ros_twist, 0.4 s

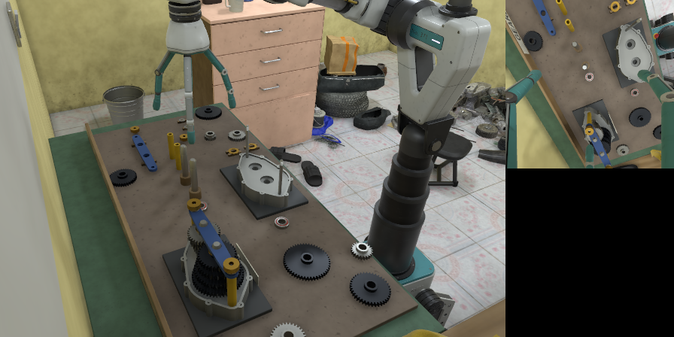R 681 24 1125, -1 0 -100, -67 74 1, 175, tips 0 -96 200, 83 48 200, -83 48 200. Base. Camera 870 830 1563, -31 -76 -57, -93 37 1

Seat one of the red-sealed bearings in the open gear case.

twist: {linear: {x: -0.002, y: -0.001, z: -0.012}, angular: {x: 0.00, y: -0.02, z: 0.00}}
gripper: {position: 0.175}
thumb: {thumb_x: 0.000, thumb_y: 0.000, thumb_z: 0.000}
index: {index_x: 0.000, index_y: 0.000, index_z: 0.000}
middle: {middle_x: 0.000, middle_y: 0.000, middle_z: 0.000}
cmd_vel: {linear: {x: 0.000, y: 0.000}, angular: {z: 0.000}}
